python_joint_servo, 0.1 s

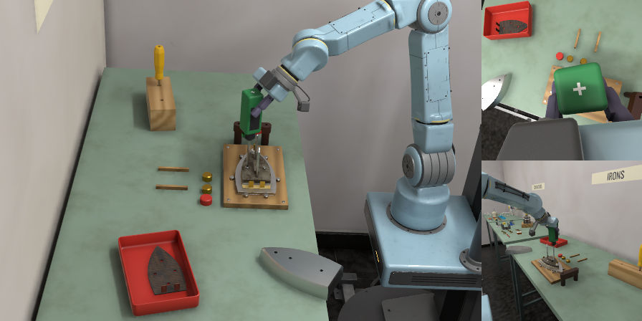R joints 76 16 96 110 -26 33 -7, 538 86 226, 63 29 -72, 41 -91 0, 41. Torso joints 373. Base. Camera 660 1682 1165, -5 -83 -56, -100 2 6
arm.servo_j([1.326, 0.278, 1.669, 1.917, -0.448, 0.578, -0.127])
arm.gripper.move(0.041)
torso.move(0.373)
base.move(0.000, 0.000, 0.000)

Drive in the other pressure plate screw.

arm.servo_j([1.301, 0.279, 1.640, 1.929, -0.440, 0.558, -0.109])
arm.gripper.move(0.032)
